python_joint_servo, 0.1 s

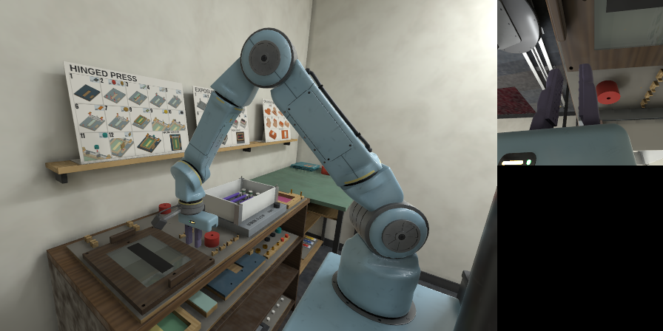R joints -29 35 -13 115 6 36 79, 495 147 911, 0 0 -100, 99 12 0, 20. Torso joints 541. Base. Camera 61 528 1254, 54 -81 -21, -82 -57 6
arm.servo_j([-0.504, 0.619, -0.235, 2.007, 0.102, 0.631, 1.374])
arm.gripper.move(0.020)
torso.move(0.541)
base.move(0.000, 0.000, 0.000)

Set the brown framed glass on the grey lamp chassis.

arm.servo_j([-0.603, 0.654, -0.261, 1.990, 0.153, 0.622, 1.511])
